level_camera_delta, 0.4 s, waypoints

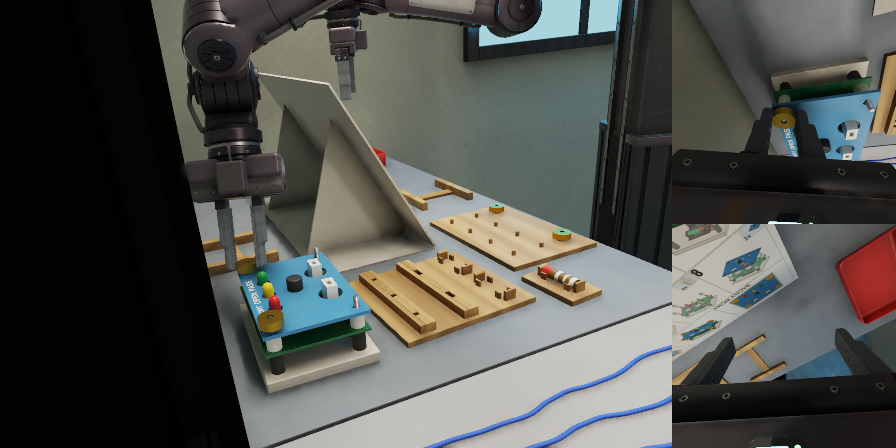R 15 110 1053, 0 100 0, 10 0 99, 110. L -131 242 545, 2 94 -34, 100 0 4, 24. Base. Camera 322, -3 36 93, 100 9 0

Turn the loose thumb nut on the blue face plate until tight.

R500500501500500500500 L502499499500573501476 B500500500
